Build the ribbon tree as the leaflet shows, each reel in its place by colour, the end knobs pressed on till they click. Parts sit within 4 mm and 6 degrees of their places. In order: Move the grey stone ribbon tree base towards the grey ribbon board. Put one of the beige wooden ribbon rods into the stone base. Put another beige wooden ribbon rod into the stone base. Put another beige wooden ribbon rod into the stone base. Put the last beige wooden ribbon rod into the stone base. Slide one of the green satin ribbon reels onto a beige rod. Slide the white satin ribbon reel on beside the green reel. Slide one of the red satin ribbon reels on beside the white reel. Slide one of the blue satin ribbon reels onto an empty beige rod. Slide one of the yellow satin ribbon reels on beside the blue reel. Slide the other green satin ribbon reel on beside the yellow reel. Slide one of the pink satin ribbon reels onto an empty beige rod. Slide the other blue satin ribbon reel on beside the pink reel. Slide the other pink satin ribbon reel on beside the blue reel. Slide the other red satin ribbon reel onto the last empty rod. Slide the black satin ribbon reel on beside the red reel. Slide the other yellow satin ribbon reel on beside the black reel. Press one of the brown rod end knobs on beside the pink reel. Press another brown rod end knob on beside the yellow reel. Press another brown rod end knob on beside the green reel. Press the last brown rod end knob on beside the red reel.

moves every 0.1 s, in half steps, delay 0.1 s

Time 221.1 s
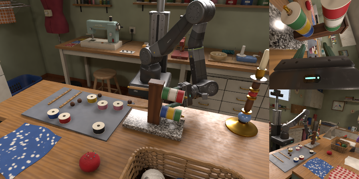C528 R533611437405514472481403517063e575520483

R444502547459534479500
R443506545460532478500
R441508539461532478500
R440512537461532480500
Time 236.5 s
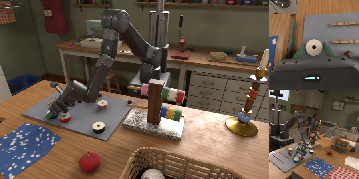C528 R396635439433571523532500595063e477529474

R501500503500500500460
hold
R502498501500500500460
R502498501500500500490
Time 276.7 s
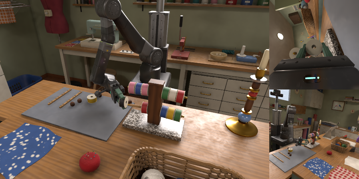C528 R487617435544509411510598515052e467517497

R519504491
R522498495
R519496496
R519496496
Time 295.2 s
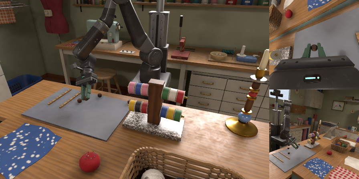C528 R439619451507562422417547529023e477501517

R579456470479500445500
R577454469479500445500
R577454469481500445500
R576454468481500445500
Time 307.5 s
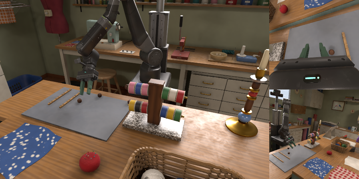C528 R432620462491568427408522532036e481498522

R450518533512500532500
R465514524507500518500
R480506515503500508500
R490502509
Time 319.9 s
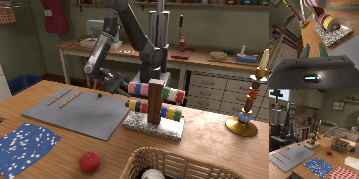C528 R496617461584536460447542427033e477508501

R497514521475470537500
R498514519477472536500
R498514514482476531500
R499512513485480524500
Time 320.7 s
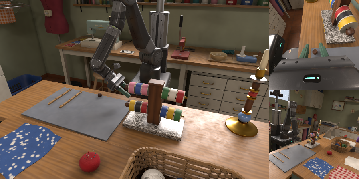C528 R495623467575561474466502406036e486502503

R502502501
hold
hold
hold
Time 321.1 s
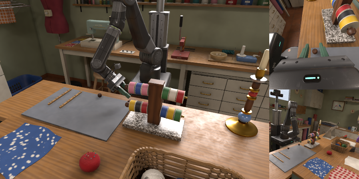C528 R495624467574562474467500406036e486502503

hold
hold
R499500502
hold
R501498503
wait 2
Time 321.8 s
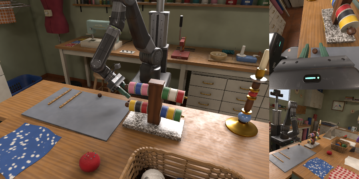C528 R494624467574562474467500406036e485502503

R502512501
R502528501
R502542501
R501544503
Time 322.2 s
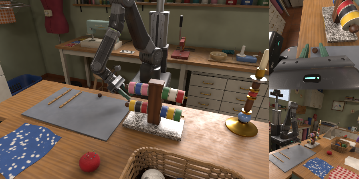C528 R495628467574562474467500406036e484504501

R499536502
R502522501
R502510501
hold
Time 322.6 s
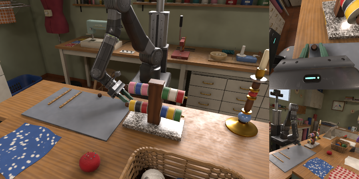C528 R494635467574562474467500406036e479509497

hold
R502500501500500500464
hold
hold
hold
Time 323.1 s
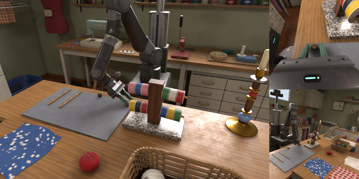C528 R494635467574562474467500406036e478510496

hold
hold
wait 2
R501486503
R502472501
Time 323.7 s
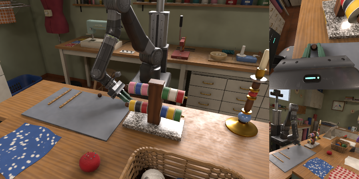C528 R494635467574562474467500406023e478510496

R506462501
R513460499
R531460499
R552462497501500503500
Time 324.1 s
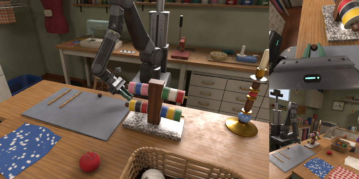C528 R495629467574562474467500406023e483505501

R569460491505498513500
R580456487510498522500
R583456485514498532500
R580458483518498539500
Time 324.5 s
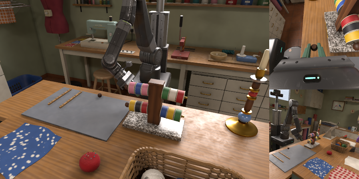C528 R509619465569569478468501405023e501495508

R574460481518496539500
R569464478517496536500
R566466475515498535500
R566468470515498535500
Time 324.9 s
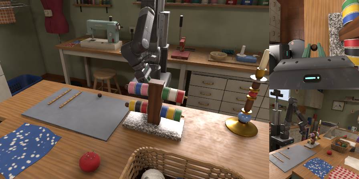C528 R523612462550586488470504405023e522488522

R566468464516498538500
R570468457518498539500
R570470450519498541500
R569474443519498541500
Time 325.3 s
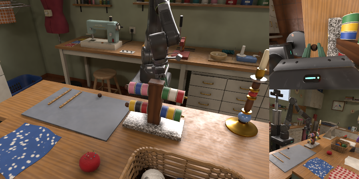C528 R540604453520598502470508405023e531487523

R564478434519498541500
R560482430521498542500
R553490425520498544500
R545496419520498544500
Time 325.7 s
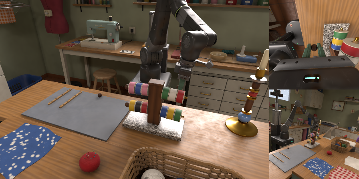C528 R554599439488598517468512406023e544494507

R535504412521496542500
R525512410519496541500
R511522417517498536500
R498530427515498531500
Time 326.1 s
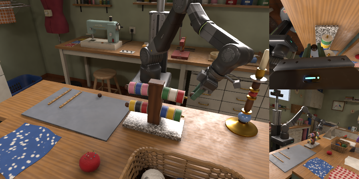C528 R562599423462588528466515407023e561512483

R482534446511498520500
R476534470506498511500
R474524489
R482516501
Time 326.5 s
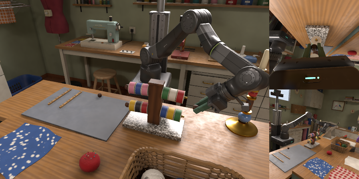C528 R561606408444575536464517408023e567529469

R488508503
R494502504
hold
hold
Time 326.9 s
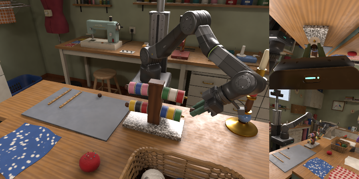C528 R558608408444575536465517408023e566529469

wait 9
R497498503
hold
hold
R498498504
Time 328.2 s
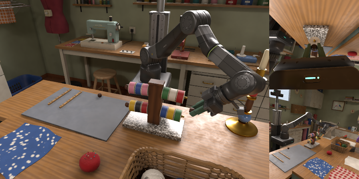C528 R558608408444575536465517408023e566529469

hold
R498500504
R498510504
R498522505500502500500
R497536507
R496544509500504500500
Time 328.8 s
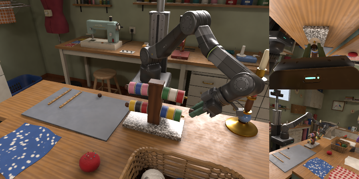C528 R558611409444575536464517408023e566530468

R491538511
R486526511
R484512511
R488502508
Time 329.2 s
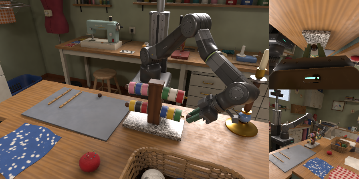C528 R556619410445574537462517409023e566532467

R489496506
R489496506
hold
hold
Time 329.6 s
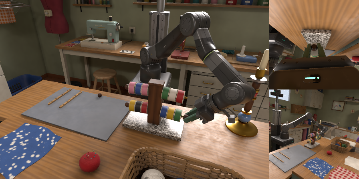C528 R554619411445575537462517409023e565530467

hold
R496498505
R495496506500498500500
R492496508500496500500
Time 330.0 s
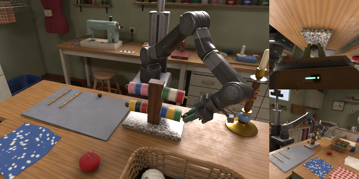C528 R553619412445575537462517409023e565530467

R494498508
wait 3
R499498502500500500500
hold
hold
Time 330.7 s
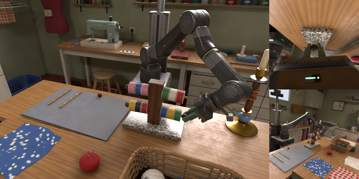C528 R553619412444575536465517408023e565529468

hold
R498498504500500500510
hold
hold
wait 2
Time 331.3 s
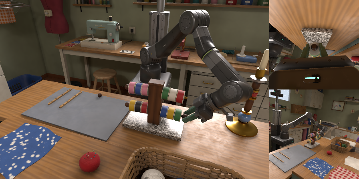C528 R553619412444575536465518408033e565529468

hold
R497494501
R496480500499500502500
R495464498497500501500
R498446495496500498500
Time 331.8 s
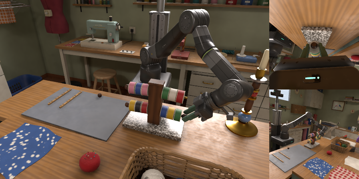C528 R552617412444574536464517408033e564528469

R501430492491500496500
R505414498487500494500
R509402509484498491503
R512400523484494491500
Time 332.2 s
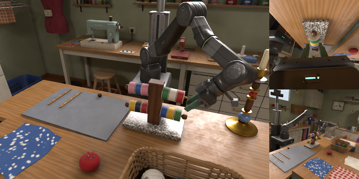C528 R553601411446579530465512407033e562521474

R508404536488492492500
R504410550496486494500
R495420561504476495500
R479436572512466497500
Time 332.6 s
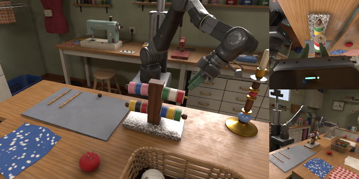C528 R555581419449583520474507404036e557507489

R462452575521458496500
R446470572528456497500
R434484569533456499500
R427498566538458499500
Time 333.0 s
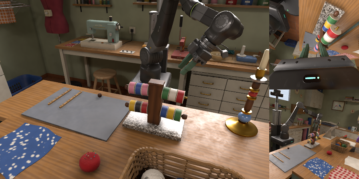C528 R546572434445582517505524403036e550496505

R420506561538460497500
R414512556539462496500
R409518552541464496500
R407522551542464495500
